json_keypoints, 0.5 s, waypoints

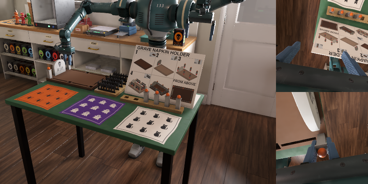R 310 -549 66, -1 0 -100, 2 -100 0, 25. L 374 371 373, 0 0 -100, 0 -100 0, 110. Base. Camera 1627 620 634, -82 -38 -42, -43 90 2
{"right": {"points": [312.0, -548.8, 186.2, 310.0, -526.5, 66.2, 310.9, -571.4, 66.2]}, "left": {"points": [374.0, 370.8, 493.5, 374.1, 305.9, 373.4, 373.9, 435.9, 373.5]}, "base": [0.0, 0.0, 0.000]}

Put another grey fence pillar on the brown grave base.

{"right": {"points": [311.8, -548.9, 173.9, 310.1, -539.1, 53.9, 310.5, -559.1, 53.9]}, "left": {"points": [374.0, 370.9, 493.4, 374.1, 306.0, 373.4, 373.9, 436.0, 373.5]}, "base": [-0.2, 0.0, 0.000]}
